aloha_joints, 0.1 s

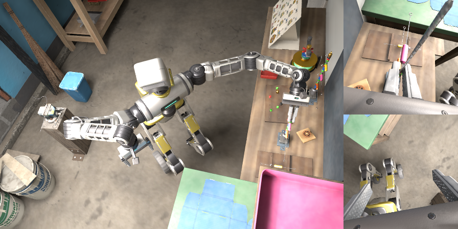R joints -3 131 39 107 -39 103 -141, 298 -272 353, 0 0 -100, 0 -100 0, 110. L joints 85 69 -63 70 -65 81 -49, 534 407 227, 44 -55 -71, -78 -63 0, 8. Torso joints 264. Base. Camera 863 -241 1388, -52 16 -84, 55 82 -19
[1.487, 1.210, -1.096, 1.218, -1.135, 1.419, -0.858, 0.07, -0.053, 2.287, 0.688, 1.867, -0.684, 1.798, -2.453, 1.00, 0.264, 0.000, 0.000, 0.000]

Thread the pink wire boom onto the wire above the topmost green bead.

[1.487, 1.210, -1.097, 1.216, -1.139, 1.419, -0.857, 0.05, -0.054, 2.289, 0.688, 1.867, -0.684, 1.797, -2.453, 1.00, 0.264, 0.000, 0.000, 0.000]
